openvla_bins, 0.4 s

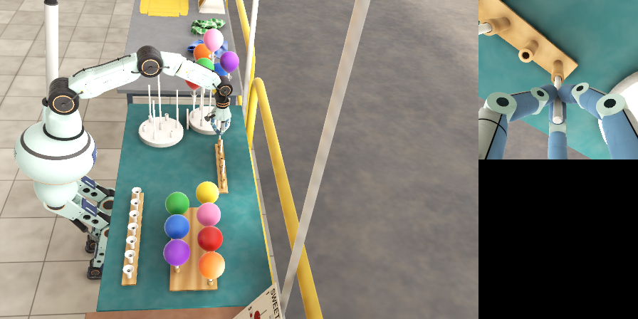R -91 -134 2199, -8 76 65, -26 -64 72, 3, tips 0 -10 146, 8 4 147, -9 4 146. Base. Camera 1435, 8 -76 -65

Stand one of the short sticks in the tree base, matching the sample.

129 120 121 128 128 128 0 128 128 128 128 128 128 128 128 128 128 128 128
